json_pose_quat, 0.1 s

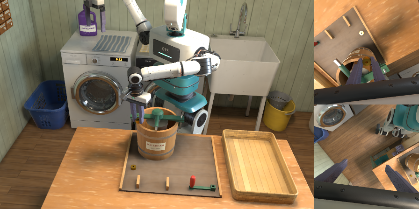R 343 -375 530, 0 0 -100, 0 100 0, 128. L 530 192 261, -12 -4 -99, 30 -95 0, 27. Base. Camera 1353 1078 1139, -61 -57 -55, -70 71 4
{"right": {"position": [0.343, -0.375, 0.530], "rotation": [0.001, 0.000, -1.000, 0.000], "gripper": 0.128}, "left": {"position": [0.530, 0.192, 0.261], "rotation": [0.009, 0.986, 0.153, -0.064], "gripper": 0.027}, "base": [0.000, 0.000, 0.000]}

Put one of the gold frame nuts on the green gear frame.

{"left": {"position": [0.509, 0.154, 0.282], "rotation": [0.008, 0.991, 0.119, -0.068], "gripper": 0.000}}
